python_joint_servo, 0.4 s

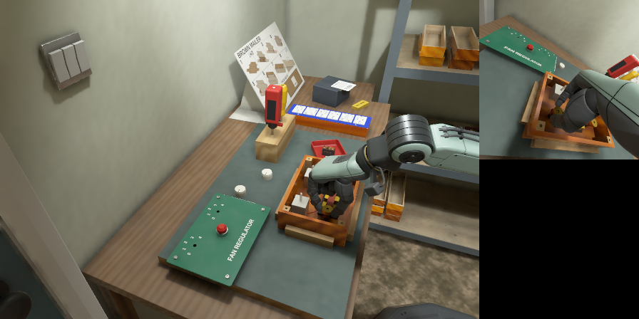R joints -84 -8 115 -23 -78 39, 190 418 84, 0 1 -100, 72 69 0, 11, tips 19 33 148, 21 74 150, 8 54 76, -13 52 68. Torso joints 742. Base. Camera -342 648 649, 80 -5 -60, -10 -99 -6
arm.servo_j([-1.459, -0.136, 2.006, -0.401, -1.356, 0.676])
arm.gripper.move(0.011)
arm.move_thumb(0.019, 0.033, 0.148)
arm.move_index(0.021, 0.074, 0.150)
arm.move_middle(0.008, 0.054, 0.076)
arm.move_ring(-0.013, 0.052, 0.068)
torso.move(0.742)
base.move(0.000, 0.000, 0.000)

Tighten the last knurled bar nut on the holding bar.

arm.servo_j([-1.335, -0.153, 2.029, -0.220, -1.269, 0.348])
arm.gripper.move(0.012)
arm.move_index(0.021, 0.073, 0.150)
